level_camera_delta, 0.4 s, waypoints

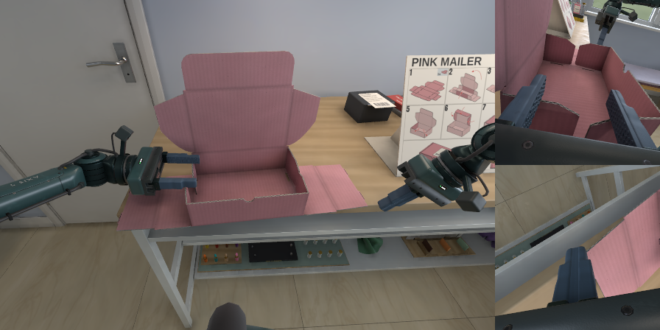R 303 390 331, -52 85 11, -85 -53 6, 0. L -123 341 388, 99 9 7, 7 1 -100, 68. Base. Head -4 40. Camera 421, 0 64 77, 100 0 0

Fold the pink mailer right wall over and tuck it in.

R456495532500500500500 L499508500498500501501 B500500500
